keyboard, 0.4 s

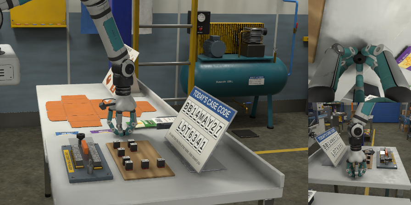R -109 554 1715, 0 100 0, 18 0 98, 25, tips 0 -21 146, 19 -6 145, 11 16 145, -12 16 146, -19 -6 145. Base. Camera 563, 1 25 97, 100 -2 0

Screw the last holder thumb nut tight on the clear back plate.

> r9 x16 thumb 0 2 -1 index -2 1 -1 middle -1 -2 -1 ring 2 -2 -1 little 2 1 -1
